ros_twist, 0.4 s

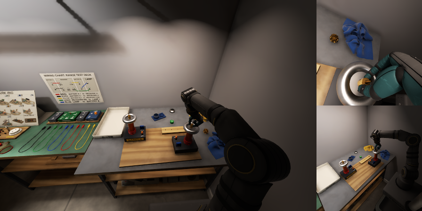R 470 -75 1063, 24 22 -95, -37 -88 -30, 6, tips 12 26 104, 13 52 105, 5 38 53. Base. Head -3 34. Camera 28 153 1512, 82 -5 -56, -6 -100 0

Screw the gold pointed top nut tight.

twist: {linear: {x: -0.001, y: 0.002, z: -0.003}, angular: {x: -0.04, y: -0.04, z: -0.75}}
gripper: {position: 0.000}
thumb: {thumb_x: 0.000, thumb_y: 0.000, thumb_z: 0.000}
index: {index_x: 0.000, index_y: 0.000, index_z: 0.000}
middle: {middle_x: 0.000, middle_y: 0.000, middle_z: 0.000}
cmd_vel: {linear: {x: 0.000, y: 0.000}, angular: {z: 0.000}}
head: {pan: 0.00, tilt: 0.00}
